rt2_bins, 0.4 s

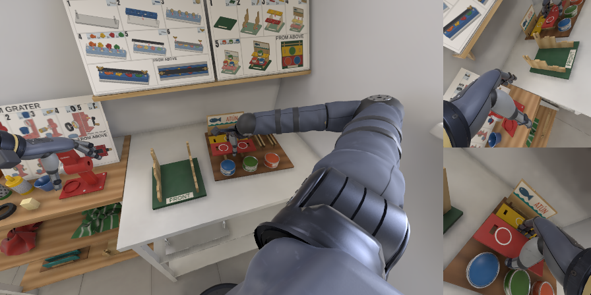R 452 -467 81, 1 0 -100, 84 -55 1, 66, tips 15 5 125, 21 86 125, 4 86 126, -13 86 122, -28 83 109. L 608 16 213, 0 0 -100, -37 93 0, 96, tips 15 12 123, 21 -106 124, 4 -106 125, -13 -107 122, -28 -104 102. Base. Head -45 44. Camera 108 -59 591, 51 -51 -70, -71 -71 0

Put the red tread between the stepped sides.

0 118 181 161 128 130 131 120 128 129 128 128 127 128 128 128 128 128 128 128 128 128 128 128 128 128 128 128 128 0 128 128 128 128 128 128 128 128 128 128 128 128 128 128 128 128 128 128 128 128
